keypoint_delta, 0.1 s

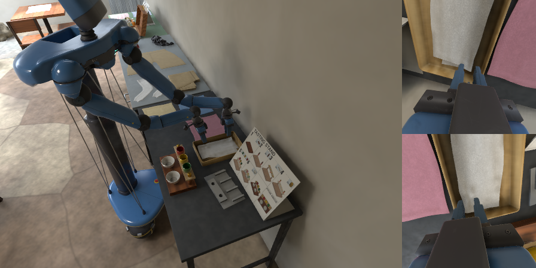R -17 1117 1148, 23 97 -10, 33 -17 -93, 25. L 148 1117 1208, 6 99 -16, -33 17 93, 25. Base. Camera 2015, -2 68 73, 100 3 0

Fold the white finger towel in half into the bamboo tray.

R499478505500499498500498498 L498478505501500495500498495
